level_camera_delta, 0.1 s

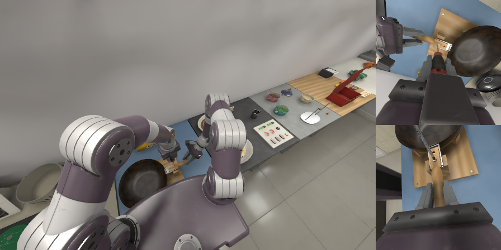R -13 781 314, -58 72 -38, -42 14 90, 27. L -87 636 275, 1 100 1, -81 1 -59, 33. Base. Camera 892, 0 79 61, 100 0 0

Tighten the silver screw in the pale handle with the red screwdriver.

R500499500500500500490 L497505498500518501491 B500500500
